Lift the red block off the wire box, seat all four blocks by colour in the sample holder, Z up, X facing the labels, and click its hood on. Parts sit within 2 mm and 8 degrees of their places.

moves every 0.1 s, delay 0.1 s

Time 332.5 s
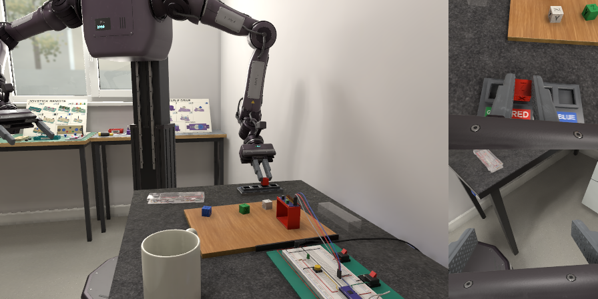C510 R354530479576553464457501410110e282442559 L531561479519562424403499476019e531446530

L500504501
L500505501
L500505501
L500505501
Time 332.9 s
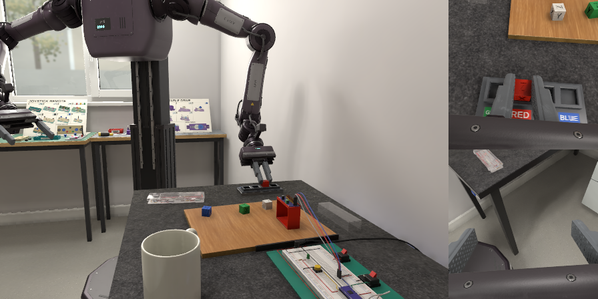C510 R353530479576553464457501410110e282442559 L531563479519562424403500475019e530447531

hold
L500501501
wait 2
L500500501
hold
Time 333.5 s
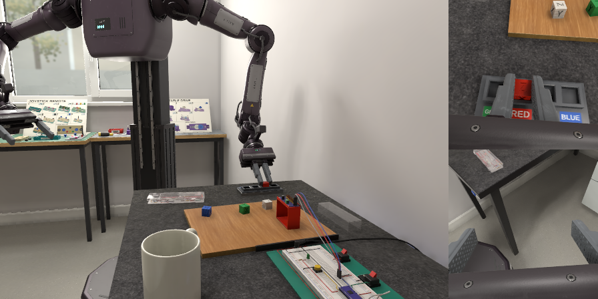C510 R353530479576553464457501410110e282442559 L531564479519562424403500475019e530449532

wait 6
L500499501500500500511
hold
hold
hold
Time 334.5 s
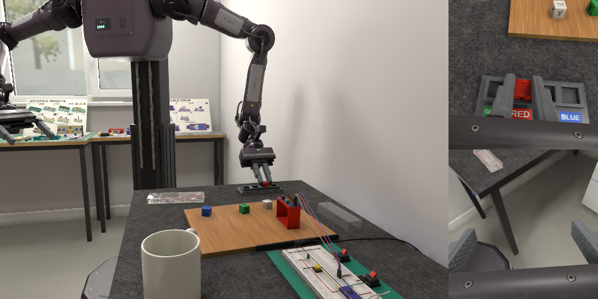C510 R353530479576553464457501410110e282442559 L531564479519562424403500475023e530448532

L500499501500500500514
L500495501
L499489499500501500500
L497483493500505500500
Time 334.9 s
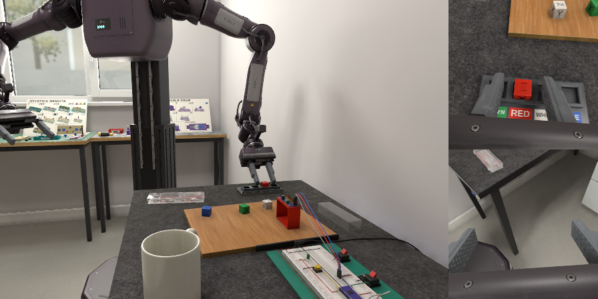C510 R353530479576553464457501410110e282442559 L531563479519562424403500475044e531446531

L494482486501509500500
L492488480501514500500
L490495477501517500500
L490499476501517500500
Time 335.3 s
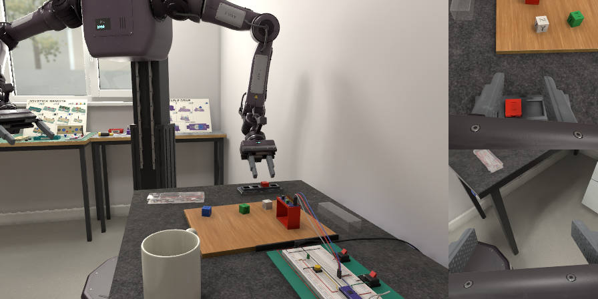C510 R353530479576553464457501410110e282442559 L529557473509563423401500489044e533440524

L490499475502517500500
L489499476502518500500
L489499476502518500500
L490499477502517500500
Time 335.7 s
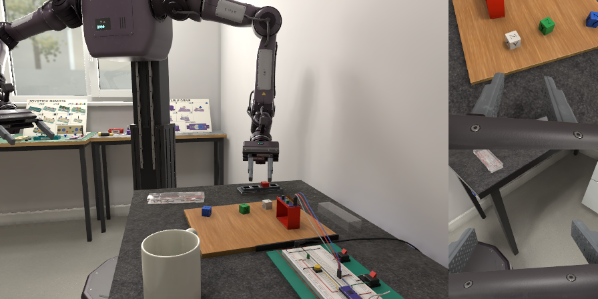C510 R354530479576553464457501410110e282442559 L524557461486565425402500518044e534437516

L490498477501517500500
L490499477501518499500
L490499477502518499500
L490499477502518499500
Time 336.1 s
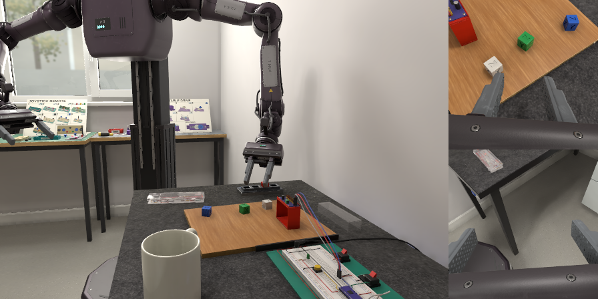C510 R354530479576553464457501410110e282442559 L520557451470566432409500541044e533437512

L490499478501517499500
L490498478501517499500
L491498479502517499500
L492498480501515499500
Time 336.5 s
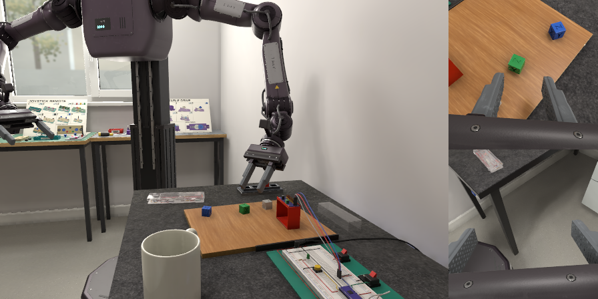C510 R354530479576553464457501410110e282442559 L515557439452569445425500566044e532439507

L493499484501513499500
L495498490501509499500
L497498495500505500500
L499499499500502500500
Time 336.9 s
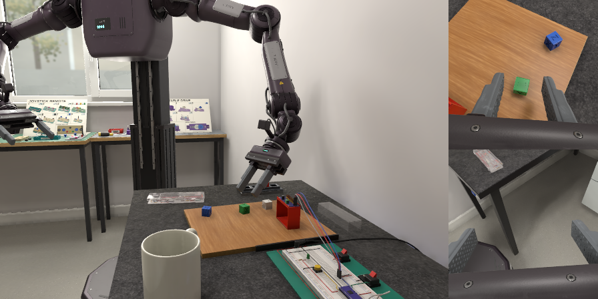C510 R354530478576553464457501410110e282442560 L513557433444570455437500578044e530442504

L499499500
hold
hold
L498502500
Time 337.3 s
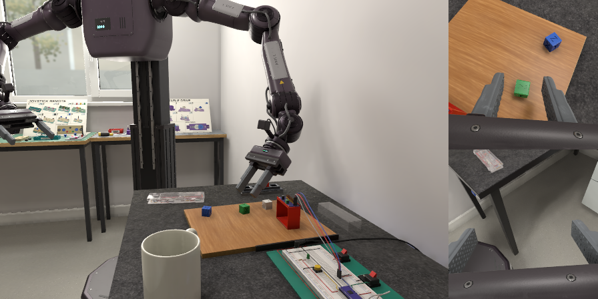C510 R354530479576553464457501410110e282442560 L512557433444570456438500578044e530442504

L496507499
L495513498
L496517498
L497515499
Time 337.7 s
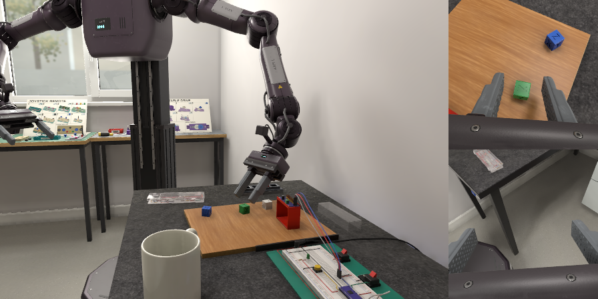C510 R354530479576553464457501410110e282442560 L511562431444570456438500578044e528448503

L498511501
hold
L500500501
hold
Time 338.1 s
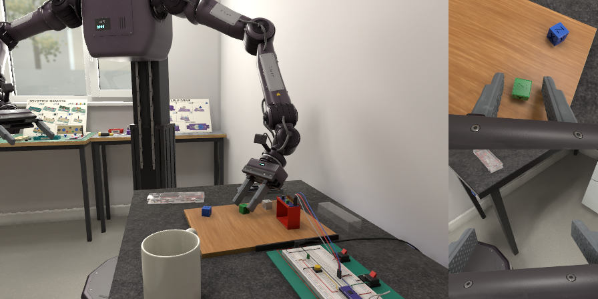C510 R354530479576553464457501410110e282442560 L510565431444570456438500578044e526451503

L500499501500500500460
L499499501500500500460
L499499501500500500460
hold
hold
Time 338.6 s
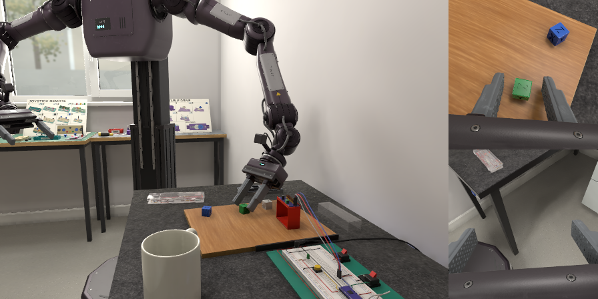C510 R354530479576553464457501410110e282442560 L510565431444570456438500578044e526451503

L500499501500500499468
hold
hold
hold
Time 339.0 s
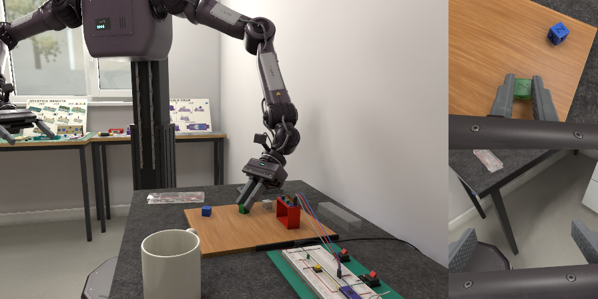C510 R354530479576553464457501410110e282442560 L510565431444570456438500578019e526451503

L500496501
L500491501
L500485501
L499482501
L499484501
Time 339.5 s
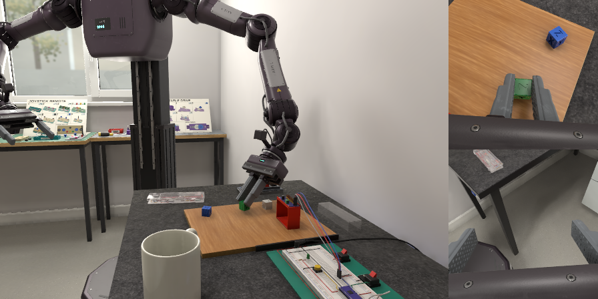C510 R354530479576553464457501410110e282442560 L511561431444570456438500578019e529445503

L499489501
hold
L499498501500501501500
hold
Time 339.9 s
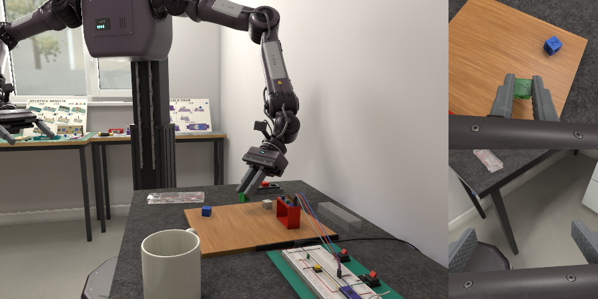C510 R354530479576553464457501410110e282442560 L510557431444570456438500578019e530443503

hold
L501499502500497500500
L502498504499495500500
L503497506499491500500
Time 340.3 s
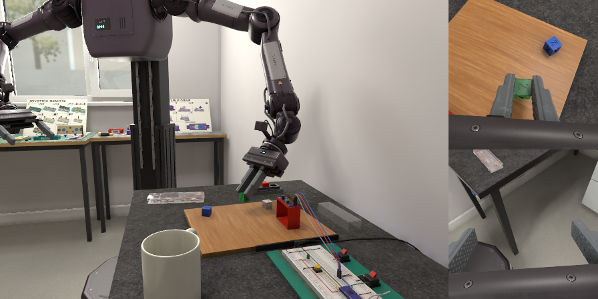C510 R354530479576553464457501410110e282442560 L511557431444570455437500578019e530443504

L505497507500487499500
L506496509500484500500
L507496510500482500500
L507496510500481500500
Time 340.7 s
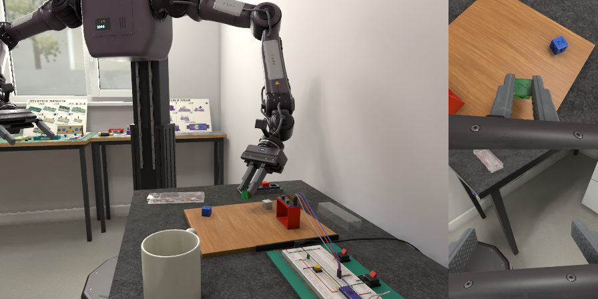C510 R354530479576553464457501410110e282442560 L513556435455570444422500562019e532437507

L507496510499481500500
L508497511499481500500
L508497511500481500500
L507497511500481500500
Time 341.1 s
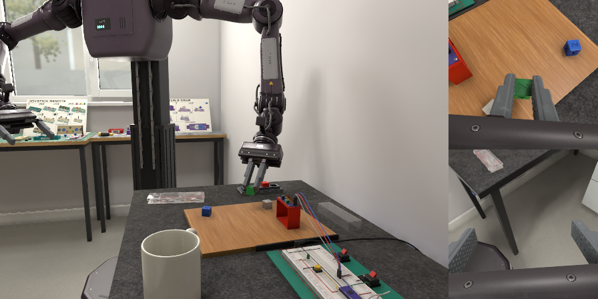C510 R354530479576553464457501410110e282442559 L517555439473570434407500537019e533434507

L507498511500481500500
L508498512500481500500
L508497512500481500500
L508498512500482500500
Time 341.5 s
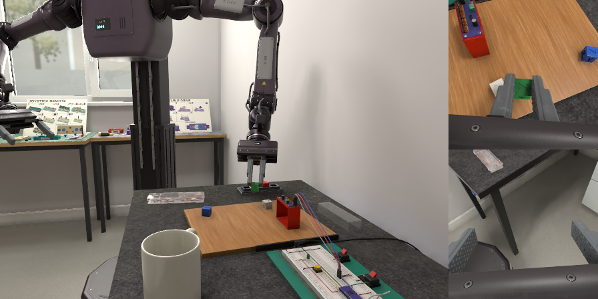C510 R354530479576553464457501410110e282442559 L520554443491570429401500512019e534432508

L508498512499482499500
L508499513500481499500
L507498512500481500500
L507498512500481500500
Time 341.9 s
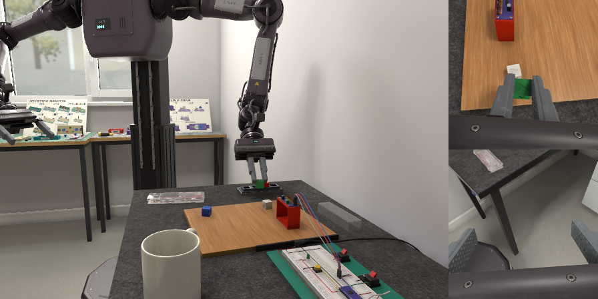C510 R354530479576553464457501410110e282442559 L524554448512570430401500484019e534432508

L508499513500481500500
L508500514500481500500
L508500514500481500500
L508499514500482500500
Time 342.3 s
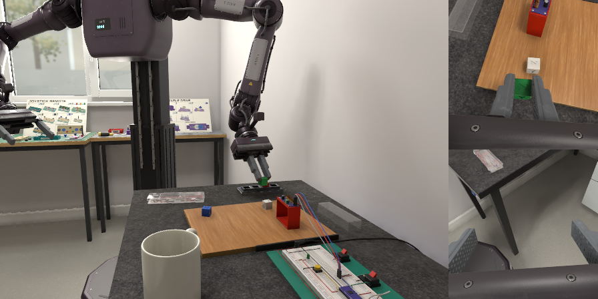C510 R354530479576553464457501410110e282442559 L527553453531570436410500456019e534433510

L507499514500482500500
L507500514500481499500e500506508
L507500514500481499500e500507509
L507500515500481500500e500505508
